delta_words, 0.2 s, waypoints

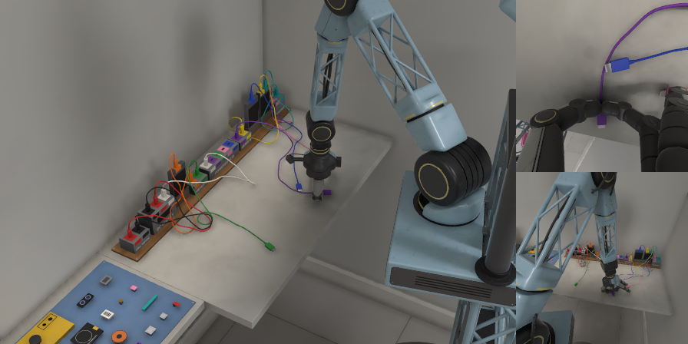R 169 1458 1779, 3 99 10, 16 -11 98, 0, tips 0 -12 158, 30 116 165, 0 8 160, -30 116 164. Base. Camera 2290, -1 61 79, 100 2 0

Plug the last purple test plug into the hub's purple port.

R right 1 up 13t500506497i500503498m500490494r500499501 B500500500
